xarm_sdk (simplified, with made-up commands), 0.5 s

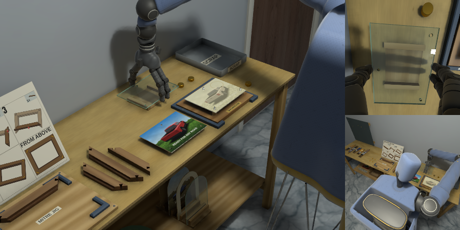R 848 -36 44, -1 0 -100, -100 -5 1, 145, tips 0 -85 177, 15 83 178, -15 82 178. Base. Camera -494 1402 1253, 53 -63 -56, -76 -65 0
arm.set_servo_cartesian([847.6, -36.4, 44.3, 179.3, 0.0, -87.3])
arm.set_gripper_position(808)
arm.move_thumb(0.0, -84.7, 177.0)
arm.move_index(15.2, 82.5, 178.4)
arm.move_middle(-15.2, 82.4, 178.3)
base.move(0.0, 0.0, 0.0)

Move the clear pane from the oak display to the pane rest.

arm.set_servo_cartesian([847.6, -36.2, 32.8, 179.3, 0.0, -87.3])
arm.set_gripper_position(724)
arm.move_thumb(0.0, -68.1, 181.3)
arm.move_index(15.2, 69.9, 181.4)
arm.move_middle(-15.2, 68.9, 181.2)
